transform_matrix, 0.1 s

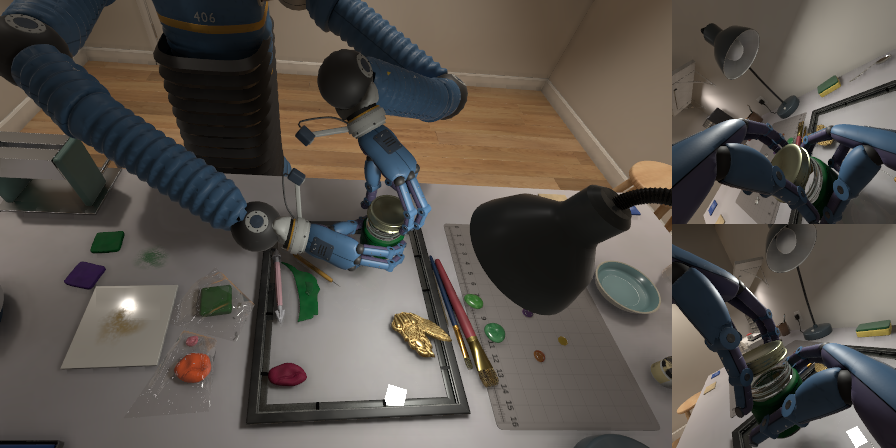R 752 458 849, -52 78 -35, 80 58 12, 79, tips 14 -4 145, 23 91 142, 6 90 142, -9 36 58. L 753 456 906, 15 15 -98, -71 -67 -21, 82, tips 14 8 142, 24 -88 143, 6 -89 143, -9 -35 58. Camera 1150 332 1358, -63 6 -77, 1 100 7
right matrix: -0.293 0.803 -0.518 0.752 0.218 0.584 0.782 0.458 0.931 0.116 -0.346 0.849; gripper: 0.079; thumb: 0.014 -0.004 0.145; index: 0.023 0.091 0.142; middle: 0.006 0.090 0.142; ring: -0.009 0.036 0.058
left matrix: 0.688 -0.709 0.153 0.753 -0.725 -0.672 0.150 0.456 -0.003 -0.214 -0.977 0.906; gripper: 0.082; thumb: 0.014 0.008 0.142; index: 0.024 -0.088 0.143; middle: 0.006 -0.089 0.143; ring: -0.009 -0.035 0.058

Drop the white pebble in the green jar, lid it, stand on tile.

right matrix: -0.294 0.803 -0.518 0.753 0.218 0.584 0.782 0.459 0.931 0.117 -0.346 0.850; gripper: 0.064; thumb: 0.015 0.019 0.148; index: 0.023 0.074 0.140; middle: 0.006 0.071 0.139
left matrix: 0.689 -0.709 0.154 0.753 -0.725 -0.672 0.150 0.456 -0.003 -0.215 -0.977 0.906; gripper: 0.067; thumb: 0.014 -0.006 0.145; index: 0.023 -0.077 0.142; middle: 0.006 -0.077 0.141
